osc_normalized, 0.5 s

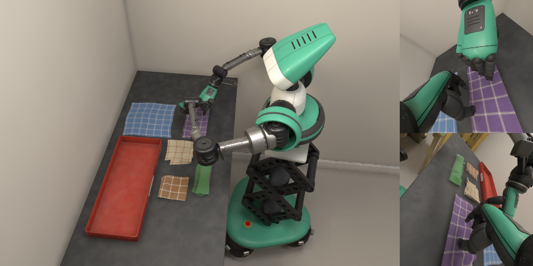R 433 -89 925, 20 -1 -98, 12 99 1, 28, tips 15 17 124, 15 77 126, 6 44 74, -10 40 66, -22 39 59. L 496 -8 928, 1 2 -100, -51 86 1, 29, tips 15 -17 124, 15 -77 125, 7 -44 74, -10 -40 66, -21 -39 59. Base. Camera 14 1218 2229, 22 -64 -74, -94 -33 0

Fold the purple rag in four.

[0.041, 0.151, -0.042, -0.022, -0.145, 0.422, 0.41, 0.000, 0.000, 0.000, 0.000, 0.000, 0.000, 0.000, 0.000, 0.000, 0.000, 0.000, 0.000, 0.000, 0.000, 0.000, 0.146, -0.150, -0.043, 0.036, -0.059, -0.426, 0.40, 0.000, 0.000, 0.000, 0.000, 0.000, 0.000, 0.000, 0.000, 0.000, 0.000, 0.000, 0.000, 0.000, 0.000, 0.000, 0.000, 0.000, 0.000]
